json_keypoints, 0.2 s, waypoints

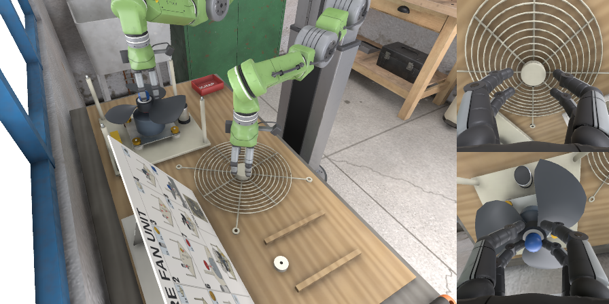R 641 -17 165, 0 -1 -100, 31 95 0, 24, tips 18 -20 147, 18 20 147, -18 22 147, -18 -21 147. L 521 300 62, -1 -1 -100, 69 73 -1, 63, tips 18 39 147, 18 -39 147, -18 -40 147, -18 39 146. Base. Camera 877 728 630, -42 -59 -69, -82 58 1
{"right": {"points": [640.7, -16.1, 284.8, 634.1, -37.7, 165.0, 647.6, 4.2, 164.7], "thumb": [18.4, -20.1, 146.6], "index": [18.4, 20.0, 146.9], "middle": [-18.4, 21.6, 147.4], "ring": [-18.4, -21.0, 147.0]}, "left": {"points": [521.3, 300.4, 181.5, 548.8, 329.9, 61.2, 492.2, 269.8, 61.8], "thumb": [18.5, 39.4, 146.6], "index": [18.4, -39.3, 146.7], "middle": [-18.4, -39.5, 146.6], "ring": [-18.4, 39.4, 146.4]}, "base": [0.0, 0.0, 0.000]}

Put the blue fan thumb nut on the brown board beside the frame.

{"right": {"points": [642.9, -32.7, 285.5, 656.7, -50.0, 165.6, 629.8, -15.7, 165.4], "thumb": [18.4, -20.0, 146.8], "index": [18.4, 19.6, 147.0], "middle": [-18.4, 15.6, 145.5], "ring": [-18.4, -16.3, 145.2]}, "left": {"points": [521.4, 301.3, 181.0, 549.0, 330.8, 60.7, 492.4, 270.7, 61.3], "thumb": [18.6, 39.9, 146.4], "index": [18.4, -39.8, 146.2], "middle": [-18.4, -39.3, 146.6], "ring": [-18.4, 39.5, 146.4]}, "base": [-0.2, 0.3, 0.000]}
